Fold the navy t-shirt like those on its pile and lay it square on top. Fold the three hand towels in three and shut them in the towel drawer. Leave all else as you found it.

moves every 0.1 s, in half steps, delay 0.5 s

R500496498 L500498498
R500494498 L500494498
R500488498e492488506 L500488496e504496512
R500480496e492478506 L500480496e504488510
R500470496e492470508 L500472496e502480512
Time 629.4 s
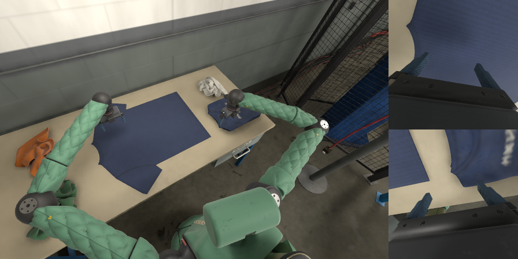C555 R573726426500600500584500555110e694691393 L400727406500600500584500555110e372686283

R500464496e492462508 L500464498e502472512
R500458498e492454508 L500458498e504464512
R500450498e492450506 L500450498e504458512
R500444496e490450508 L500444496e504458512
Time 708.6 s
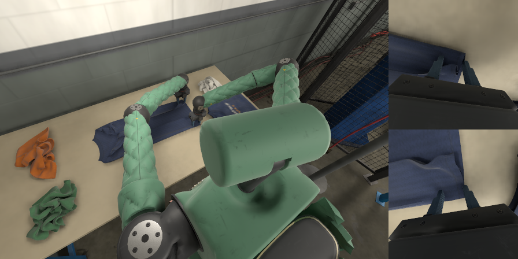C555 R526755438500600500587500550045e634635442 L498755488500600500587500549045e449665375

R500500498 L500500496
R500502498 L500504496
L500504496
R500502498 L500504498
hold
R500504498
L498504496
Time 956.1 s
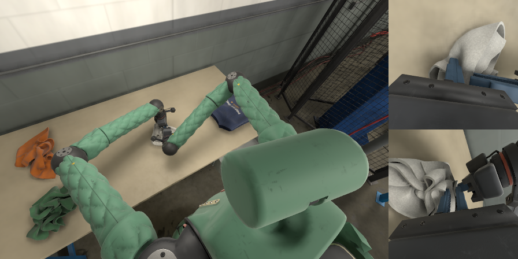C555 R473741415475543587502411545014e572654434 L476751424524597502510499401000e396667319

R509482474500500500500
R507484480
R506488488
R502492492
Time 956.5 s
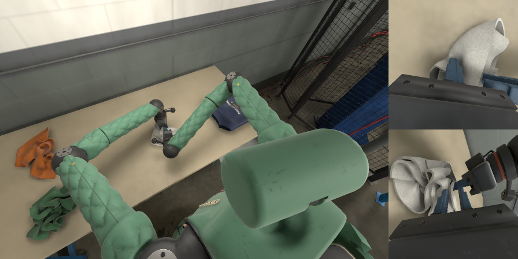C555 R474739410475544587502411545028e571654434 L476751424524597502510499401000e396668319

L500500498
hold
hold
R498498500
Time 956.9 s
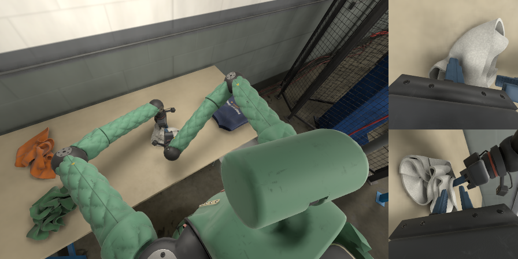C555 R476736405475544586502411546028e570654434 L476751424524597502510499401000e396667319

R494500504500500500497
R488502510e496498500 L500498498
R485504517e496498500
R485508521500500500497e496498500
R487508520
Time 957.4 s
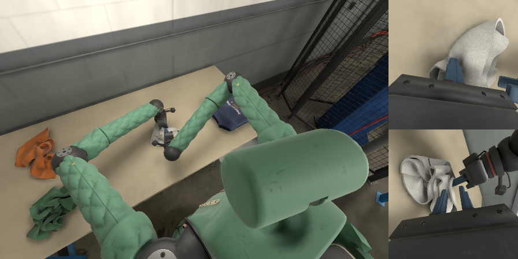C555 R476735405475544586502411546028e570654434 L476751424524597502510499401000e396668319

R489508520
R491510518
R494508514
R496504510
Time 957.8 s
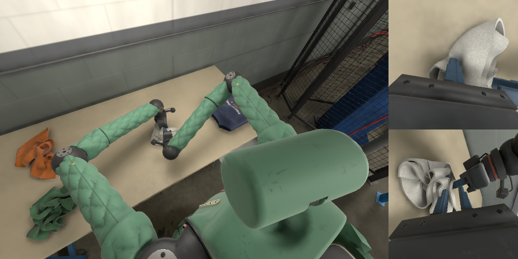C555 R474736407475544586502411546025e569653434 L476751424524597502510499401000e396668319

hold
hold
hold
hold
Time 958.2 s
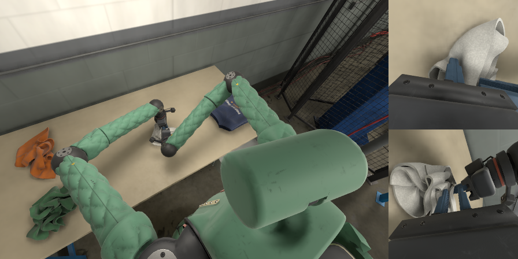C555 R471739412476544586502411546022e570654434 L476751424524597502510499401000e396668319

R500496498498500500500
R500496498496500500500
R500496500494500500500
R500498500492502500500
R500496500488502500500
R502496500488502500500
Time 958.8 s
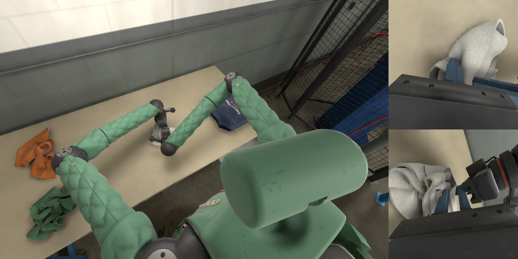C555 R471740413476544586502411546022e570654434 L476751424524597502510499401000e396668319

R502496502488504500500
R500498502486504500500e512494504 L500500496
R500496504486502500500
R500496504486502500500 L500498494
